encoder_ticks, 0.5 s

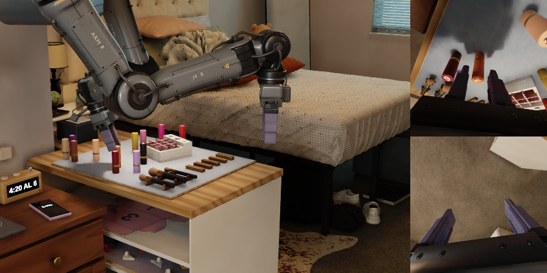R joints 24 -9 -33 83 18 -109 17, 500 7 1078, 0 0 -100, 0 100 0, 94. L joints 23 -2 134 96 -23 -95 -117, 15 526 886, 34 -4 -94, 10 100 0, 37. Torso joints 731. Base. Camera 423 -1424 1460, -5 96 -27, 100 5 0
2325,1940,1675,2989,2247,808,2241,94,2306,2023,3572,3142,1792,971,721,37,731,0,0,2048

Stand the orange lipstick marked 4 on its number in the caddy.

2325,1940,1675,2989,2247,808,2241,94,2294,2021,3568,3111,1793,998,725,14,731,0,0,2048
